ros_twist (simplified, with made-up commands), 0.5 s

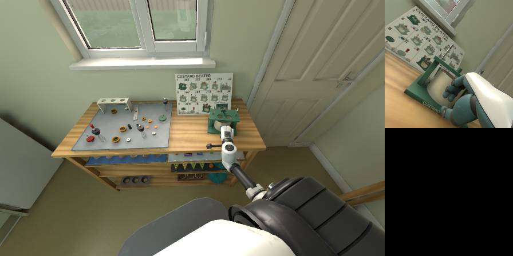R 470 -443 897, 54 -34 -77, 65 -41 64, 16, tips 15 31 124, 24 62 125, 6 62 126, -10 40 66, -22 39 59. Base. Head -25 48. Camera 62 -38 1542, 61 -28 -74, -42 -91 0

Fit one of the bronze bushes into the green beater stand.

twist: {linear: {x: -0.022, y: 0.015, z: 0.032}, angular: {x: 0.00, y: 0.00, z: 0.00}}
gripper: {position: 0.058}
thumb: {thumb_x: 0.000, thumb_y: -0.042, thumb_z: 0.000}
index: {index_x: 0.000, index_y: 0.043, index_z: 0.000}
middle: {middle_x: 0.000, middle_y: 0.041, middle_z: 0.000}
ring: {ring_x: 0.000, ring_y: 0.000, ring_z: 0.000}
little: {little_x: 0.000, little_y: 0.000, little_z: 0.000}
cmd_vel: {linear: {x: 0.000, y: 0.000}, angular: {z: 0.000}}
head: {pan: 0.00, tilt: 0.00}
